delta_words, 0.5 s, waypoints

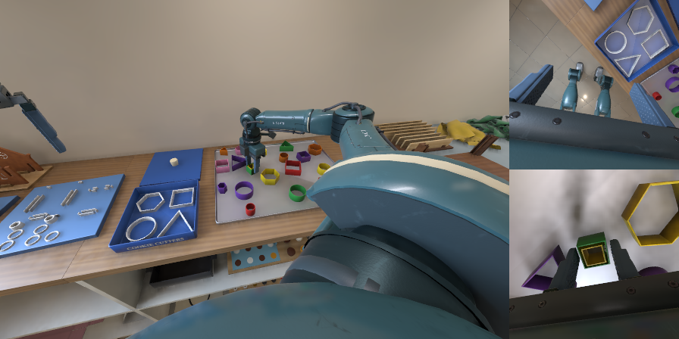R -9 448 552, 1 100 0, 58 0 -81, 45. L -385 157 210, 0 100 0, 70 0 72, 110. Base. Head -46 40. Camera 480, 0 64 77, 100 0 0

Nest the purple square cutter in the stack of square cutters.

R right 42 up 35 away 16 cw 2 open 9 L right 0 B500500500
